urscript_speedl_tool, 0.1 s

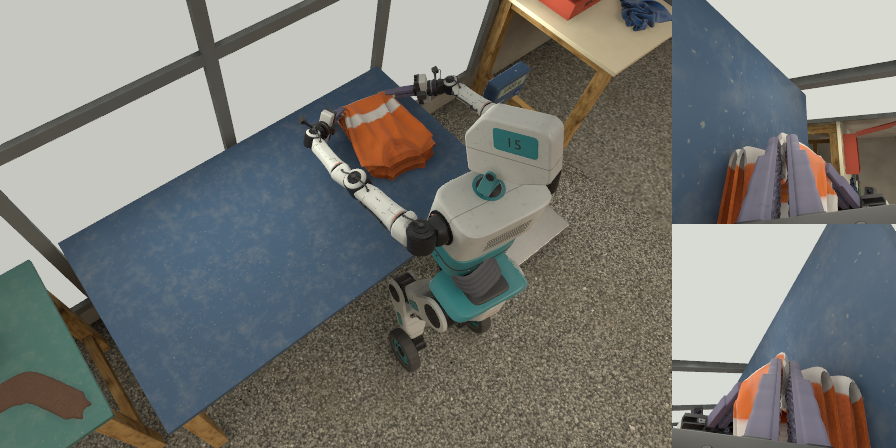R 265 1621 1543, -93 34 11, 34 94 0, 7. L 64 1620 1442, 43 34 84, 19 -94 28, 7. Base. Camera 1684, 2 87 49, 100 -3 0

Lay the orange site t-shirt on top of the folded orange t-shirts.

speedl(in_tool([-0.002, -0.003, 0.004, -0.03, 0.00, 0.02]), a=5) # right
rq_move(246) # right
speedl(in_tool([0.000, -0.004, -0.003, 0.00, 0.00, 0.00]), a=5) # left
rq_move(244) # left
set_base([0.000, 0.000, 0.00])
